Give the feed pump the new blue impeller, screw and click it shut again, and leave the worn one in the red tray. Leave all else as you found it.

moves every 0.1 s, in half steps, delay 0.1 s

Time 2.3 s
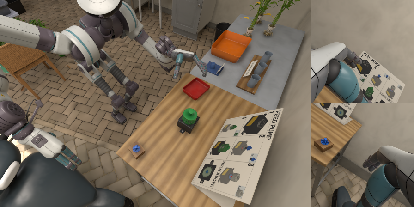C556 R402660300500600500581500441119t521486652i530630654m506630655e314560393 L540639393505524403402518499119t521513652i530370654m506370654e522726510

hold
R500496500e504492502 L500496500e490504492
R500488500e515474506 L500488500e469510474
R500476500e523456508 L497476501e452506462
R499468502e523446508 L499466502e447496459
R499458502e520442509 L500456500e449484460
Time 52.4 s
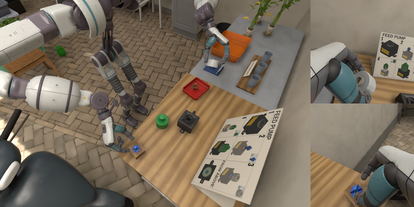C556 R465685318565575488470511405019t522530653i523585655m509554592e340587344 L575641417477575438406500535050t520479653i529408654m505409654e579592574

R517518498t499503500i500496500
R512514500t499503500i500496500
R507508499t500504500i500496500
Rt500504500i500496500
Rt500504500i500496500
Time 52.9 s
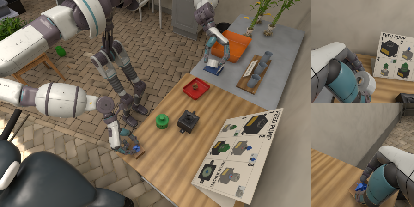C556 R469689317565575488470511405011t521535653i523579655m509554592e341594344 L575640417476575438406500535050t520479653i529408654m505409654e579592574

Rt500504500i501495500
Rt500504500i501495500
Rt500504500i501495500
Rt500504500i500495500
Rt500504500i500495500
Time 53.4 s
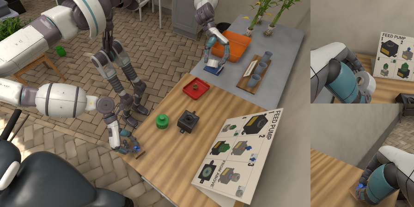C556 R469689317565575488470511405002t522541653i524572655m509554592e341594344 L575640417476575438406500535050t520479653i529408654m505409654e579592574

Rt500501500i500498500
Rt500505498i501495498m500500499
Rt501510497i502491496m500499496
Rt501511497i502490496
Rt501511497i502489496m500500496
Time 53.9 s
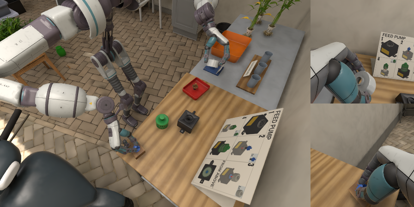C556 R469689317565575488470511405000t522542653i525570655m509554590e341594344 L575641417476575438406500535050t520479653i529408654m505409654e579592574

R501500498m500500496
Rm500500496
Rm500500496
hold
Rm500500496
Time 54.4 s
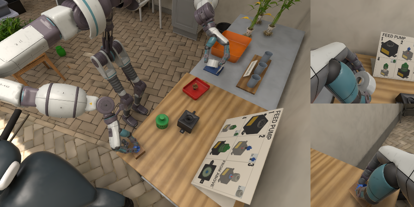C556 R469689317565575488470511405000t522542653i525570654m509554584e341594344 L575640417476575438406500535050t520479653i529408654m505409654e579592574

R500492500
R500478500 Lt506463491
R500458500m500501498
R499440502
R507424504500498500500
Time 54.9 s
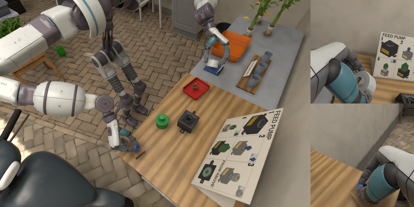C556 R469681316565575488470511405000t521542653i525570654m509555579e341587344 L575640417476575438406500535050t522479653i529408654m505409654e579592574

R518410510500496500500
R541420520500494500500
R570454539500488500500
R593486547500486500500
R599498548500484500500
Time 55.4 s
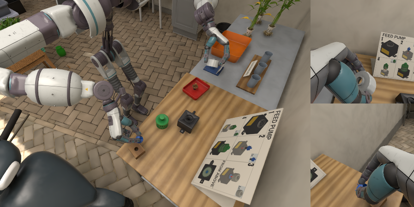C556 R480665323566575492476511403000t521542653i525570654m509555579e343596343 L575641417476575438406500535050t522479653i529408654m505409654e579592574

R599500548501484498500 Lt503463490
R597500551499484497500
R599500552499484497500e587630500
R601500553498484499500e597610499
R602500552500484500500e602594501
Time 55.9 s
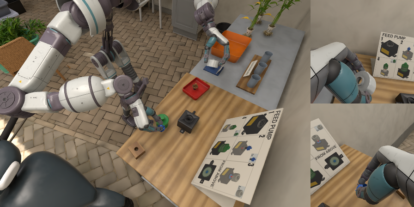C556 R509665338566575503492511401000t521542653i525570654m509555579e364635342 L575640417477575438406500535050t521479653i529408654m505409654e579592574

R602500552501486498500e605580505
R600500551501486498500e604568507
R597502551500484500500t502511497i501490497m500501499e601558508
R584504546498486499500e586544511
R561514531499490497500e556530510
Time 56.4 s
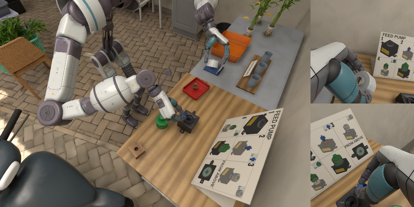C556 R534666351565575512505511401000t521543653i525570655m509556579e391652344 L575641417476575438406500535050t521479653i529408654m505409654e579592574

R534526517
R512532507
R500524500
R496514498500500500500
hold
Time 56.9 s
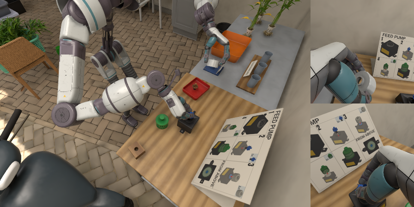C556 R540672354565575514508511401000t521543653i524570655m509556578e394656346 L575640417476575438406500535050t521479653i529408654m505409654e579592574

hold
R499504502502500501500
R499508502504500500500
R500514500
R500520500
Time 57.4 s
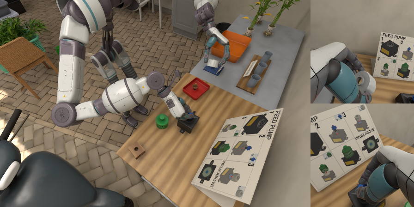C556 R540673354565575515508513401000t521543653i524570655m509556578e394657346 L575641417476575438406500535050t521479653i529408654m505409654e579592574

R500526500
R500528500
R500528500
R500526500e495500502
R498516499e496496500
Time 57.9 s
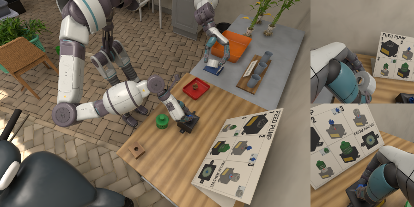C556 R540680354565575515509513401000t521543653i524570655m509556578e392659348 L575641417476575438406500535050t521479653i529408654m505409654e579592574

Re498498499
hold
Lt502463490
Rt501508498i501492498 L499500497
Rt500503499i500497499 L494504490504496500500
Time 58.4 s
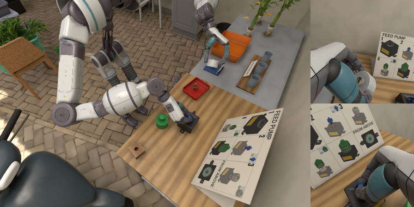C556 R540681354565574515508513401000t522542653i524570655m509556578e392658348 L575640417476575438406500535050t520479653i529408654m505409654e579592574

R502504501t500499500i500501500 L487508477508490502500
L477514455514482503500
R501502498i500501500 L469522437519476503500e533492379
Rt500499500i500501500 L463526427523470504500e531486348
R499498497t500497500i499503500 L461526426526468503500e524486337
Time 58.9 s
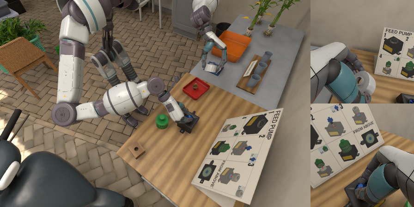C556 R540681354565575515508513401003t522541653i524571655m509556578e392658348 L570644407483581443402494520050t519478653i529408654m505409654e585591550

R490490497t500493500i499510500m500498503 L460526428526470503500e510488332
R481480497t500490500i498515499m500499505 L460524428526470503500e499490335
R466466495t500489500i498514499m500499510 L460524428524468502500e488492336
R451460494t500489500i499511500 L458526427526468503500t505463491i500523495e477496339
R435462494497500501500t500489500i499509500m500500507 L458524427526470503500e467500345
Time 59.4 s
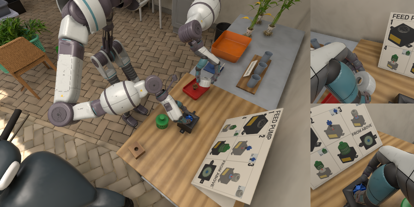C556 R535676353565575515508513401021t521529653i522587654m509554586e386653345 L561652389494591459401489490050t519478653i529408654m505409654e584589507

R420474499494500499500t500489500i499509500m500500505 L459524425526470503500e457504351
R409490504492500498500t500489500i499510500 L460528428523468504500e448510357
R405496507492500498500t500489500i500511500 L463524427523468504500e440512364
R404512509492500498500t500489500i500511500 L462526429524470502500e431506368
R409526507492500498500t500489500i500511500 L463528427524470502500e422502372
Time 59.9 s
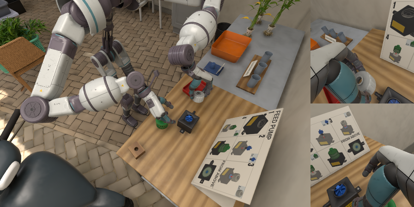C556 R512672354566575510508506400046t521512653i521603654m509554592e361637344 L551659370499598480409491460050t520478653i530408655m506409654e569592470

R416538506494500499500t500489500i500511500 L466526429523470504500e417510381
R426544505496500500500t500489500i500510500 L469530437521474503500e417522397
R448534503496500500500t500489500i500510500 L477536455515482502500e437528429
R469522503t500493500 L487542474507490499500e459528459
R486512504t500498500 L498546492e482526483
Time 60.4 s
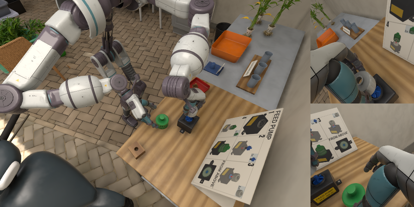C556 R493681355567574505507500400073t521494653i521621654m509554592e347623346 L543668355499600498421498439050t520478653i530408655m506409654e551597447

L501536498498498499500
L502522501
Lt506463490
hold
hold
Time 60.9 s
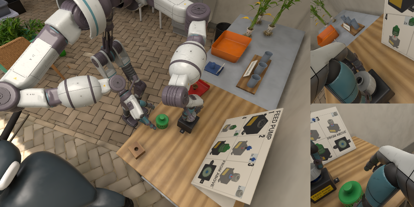C556 R492682355567574505507500400074t521494653i521622654m509554592e347622346 L543674355499600498422498438050t521478653i530408655m506409654e550600446

hold
Rt500499500i501501500m499500505
Rt500497500i504504500m498504525
Rt500495499i507506499m497529550
Rt501494499i507506499m498566553
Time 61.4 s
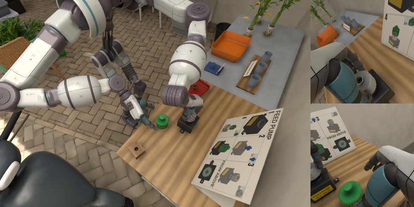C556 R492682355567574505507500400079t521491653i524625654m507555610e347622346 L543674355499600498422498438050t522478653i530407655m506409654e550600446

Rm499562533
Rm500543510
Rt500499500m500520500
hold
hold
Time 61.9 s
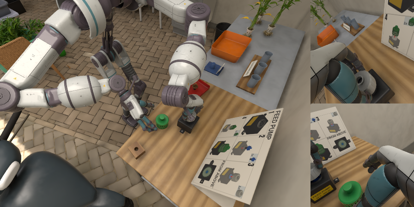C556 R492682355567574505507500400119t522486652i530630653m506628655e347622346 L543674355499600498422498438050t522478653i530407655m506409654e550600446

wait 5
Lt503464490i498524494
Rt500506501i500496501m500499500
Rt500507501i500492501m500495500 L500506500
L499512502499500497500
Rm500495500 L499516502
Rm500496500 L499516502
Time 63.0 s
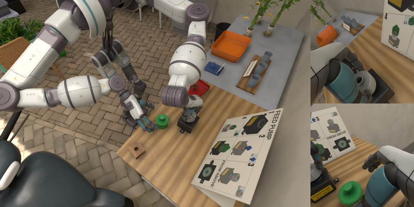C556 R492682355567574505507500400110t522493653i529622654m506626654e347622346 L543676355500600498422499438050t522478653i529407655m505409654e550601446

L500516500
L500514500498506499500
L500508500498540499500e524514527
L502504501500582500500e551508556
L503504499499604502500
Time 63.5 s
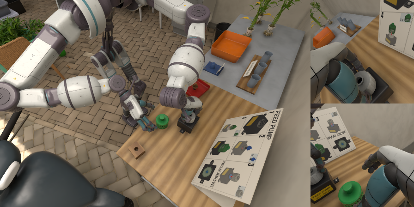C556 R492682355567574505507500400109t522493653i529622654m506622654e346622346 L542679355501600497411499455050t521478653i529407655m505409654e554603452

L502504501499610502500
L502504501499610502500
L503504499499610502500
L504504500499610502500e558482594
L504504502496610503500e549480589
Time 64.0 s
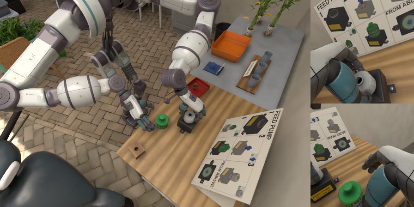C556 R492682355567574505507500400109t522493653i529622654m506622654e346622346 L542679355498600499414499551050t521479653i529408654m505409654e570597473

L504504502496600503500t502463491
L504504500498586504500e526488556
L504504500499578502500
L504504500499568502500
L504504500499558502500e505490512
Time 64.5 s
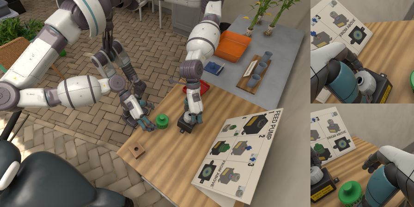C556 R492682355567574505507500400109t522493653i529622654m506622654e346622346 L542679355498600501480499598050t522479653i529408654m505409654e577593485

L504504500499554502500
L504504500499554502500
L505504498499556502500
L505504498499556502500e496564500
L504504500500554500500t500463491e490588497
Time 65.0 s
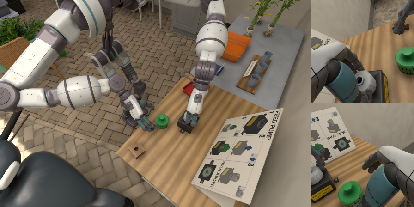C556 R492682355567574505507500400109t522493653i529622654m506622654e346622346 L542679355498600502530499595050t522479653i529408654m505409654e576599485

L504504500502556501500
L504504500502566501500
L505504498500574500500
L505504498500580500500
L504504500500590500500e450512413
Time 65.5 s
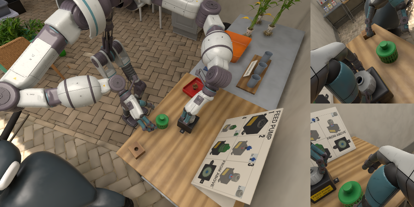C556 R492682355567574505507500400109t522493653i529622654m506622654e347622346 L542679355499600502579499562050t521478653i529407655m505409654e569614476

L503504499500598500500
L504506497503604499500e421486383
L501506498503608499500
L501506498501610498500
L501504498501600498500e411474405
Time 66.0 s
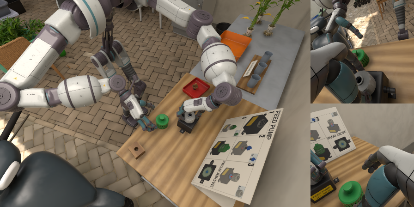C556 R492682355567574505507500400109t522493653i529622654m506622654e347622346 L542679356501600501596499473050t520478653i529407655m505408654e550612448

L501504498504560497500
L498504499504522497500
L500504500
hold
L500502500500500500500t502474495i500517497m501509498
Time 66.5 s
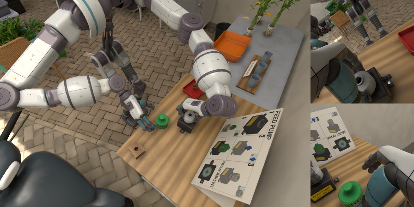C556 R492682355567574505507500400109t522493653i529622654m506622654e347622346 L543679356502600502580499440050t519478653i529407655m505408654e542609441

L500498500499500502500t501493499i500505499m500503499
L502496501496500503500t501500500i500499500m500499500
L503496504496500503500t500501500
Li499500500
Lt500501500i499500500m500500499
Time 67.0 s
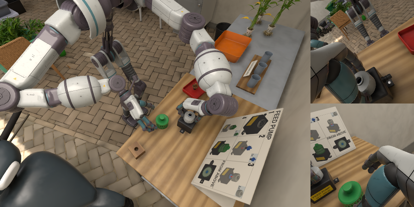C556 R492682355567574505507500400109t522493653i529622654m506622654e346622346 L543679356501600500580499440055t519481653i529405655m505406655e545609443

Lt500503500i500497500m500497500
Lt501506500i500493500m501493500
L501500498500490500500t502506500i501493500m501492500
L498500499500452500500t502503500i501496500m501496500
L500502500500412500500t501500500m500499500e573520579
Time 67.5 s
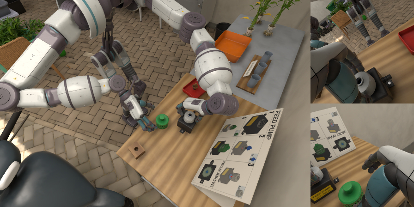C556 R492682355567574505507500400109t522493653i529622654m506622654e347622346 L543678356501600500584499446068t520486653i530399655m506398654e548610446

L504502502499394502500i500501500
L504496502498390504500e588518617
L499498502498394504500
L497496501496400503500e570502609
L496500498496410503500e556482593
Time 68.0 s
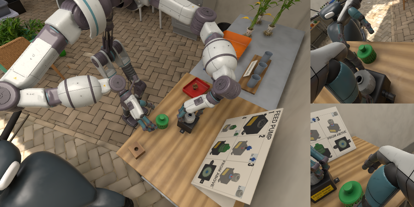C556 R492682355567574505507500400109t522493653i529622654m506622654e346622346 L543679356502600502593498537067t521486653i530399655m506398654e568613473

L498498499496418503500e545462573
L498498499496424503500
L500500500496432503500
L498500499497440501500e518450526
L498498499498444499500
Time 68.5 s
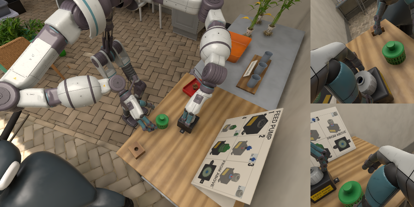C556 R492682355567574505507500400109t522493653i529622654m506622654e346622346 L542679355500600501546499589067t521486653i530399655m506398654e576602486

L498500499498444499500e508470511
L499502502500444500500e504516514
L499502502500442500500e499556513
L501500498498440499500e493570508
L501502498498434499500
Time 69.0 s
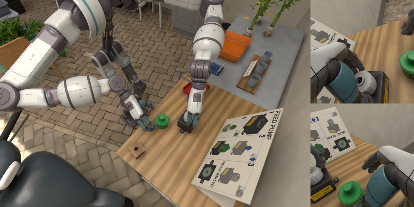C556 R492682355567574505507500400109t522493653i529622654m506622654e346622346 L542678355499600501495499600067t521486653i530399655m506398654e577607488

L499500497501424498500
L497498496502418496500
L499502497502408496500e468524439
L499502497502398496500
L501500498502392496500e446524408
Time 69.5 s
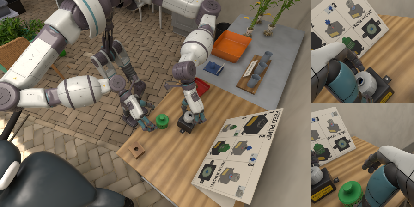C556 R492682355567574505507500400109t522493653i529622654m506622654e347622346 L542679355498600500427499568067t521486653i530399655m506398654e570615477

L500500500504390497500
L498500499504390497500e432512403
L496502500504390497500e433474402
L500498500504392497500e433464406
L499498502505396498500e436458417
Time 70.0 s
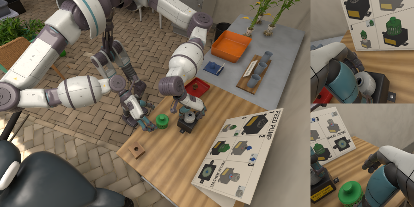C556 R492682355567574505507500400109t522493653i529622654m506622654e347622346 L543679354499600498403498474067t521486653i530399655m506398654e554614453

L499500502505432498500e456466444
L500496500503474499500
hold
L500500504502500501500
Lt500499500i500501500m500501500
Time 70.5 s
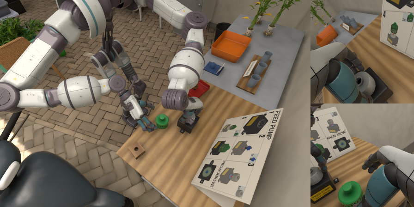C556 R492682355567574505507500400109t522493653i529622654m506622654e347622346 L543678355500600499421499438067t521486653i530399655m506398654e548610447

L498502499t500495500i500505500m500505500
L499504497
L500504500t500495500i500505500m500505500
Lt500496500i500505500m500505500
Lt500496500i500505500m500505500
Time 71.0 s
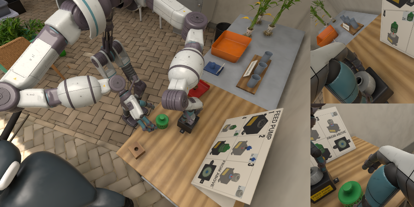C556 R492682355567574505507500400109t522493653i529622654m506622654e347622346 L543679355500600500421499438056t521481653i530405655m506404654e548611446

L500500500t500501500i500501500m500505500
Lt500499500i500501500m500501500
L498500499500504500500t501487498i500508498m500503499
L498500499500540500500t502474495i500517497m500507498e523480520
L501500498500582500500t503464491i500524494m500511496
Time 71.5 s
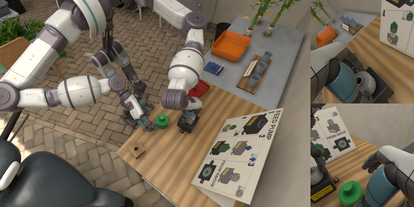C556 R492682355567574505507501400109t522493653i529622654m506622654e347622346 L543679354500600500415500448051t521478653i530407654m506407654e550609448

L500498500500604500500t503466492m501512497e565452564
L502498501497608501500t504465491i499524494m501513497
L502498501497610501500e568458583
L502500501499610502500
L502500501499608502500e558470589
